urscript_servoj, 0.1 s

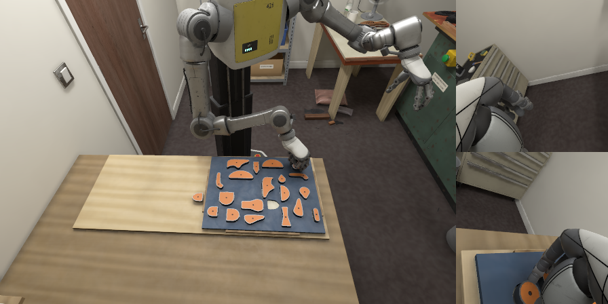R joints 8 13 -49 112 -12 -80 42, 489 -40 922, 2 -3 -100, 98 20 1, 17, tips 15 28 134, 17 73 135, 7 48 69, -11 47 60. L joints 23 54 -17 129 40 -91 46, 582 341 1162, 0 0 -100, -100 0 0, 104, tips 9 10 133, 25 -112 135, 6 -113 135, -11 -113 131. Torso joints 915. Base. Camera 892 -568 1737, -58 30 -75, 51 86 -6
servoj([0.1393, 0.2193, -0.8596, 1.9575, -0.2131, -1.3928, 0.7314]) # right
rq_move(214) # right
set_thumb([0.015, 0.028, 0.134]) # right
set_index([0.017, 0.073, 0.135]) # right
set_middle([0.007, 0.048, 0.069]) # right
set_ring([-0.011, 0.047, 0.060]) # right
servoj([0.3955, 0.9406, -0.2898, 2.2488, 0.6980, -1.5905, 0.7968]) # left
rq_move(0) # left
set_thumb([0.009, 0.010, 0.133]) # left
set_index([0.025, -0.112, 0.135]) # left
set_middle([0.006, -0.113, 0.135]) # left
set_ring([-0.011, -0.113, 0.131]) # left
set_torso([0.915])
set_base([0.000, 0.000, 0.0000])

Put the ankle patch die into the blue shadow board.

servoj([0.1390, 0.2196, -0.8595, 1.9566, -0.2132, -1.3914, 0.7316]) # right
rq_move(211) # right
set_thumb([0.015, 0.027, 0.134]) # right
set_index([0.017, 0.074, 0.135]) # right
set_middle([0.007, 0.049, 0.069]) # right
